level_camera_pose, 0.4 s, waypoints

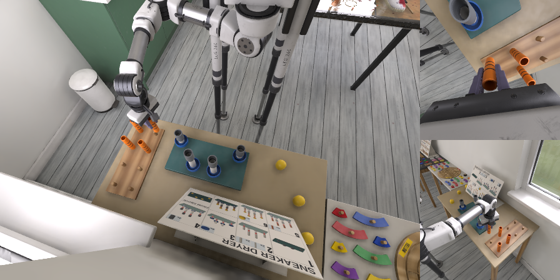R -275 663 402, 0 100 0, -52 0 -86, 23. Base. Camera 815, -5 90 43, 100 6 0
R431666351500600500448500414023 B500500500

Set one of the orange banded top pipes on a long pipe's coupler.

R457640332500600500449500414010
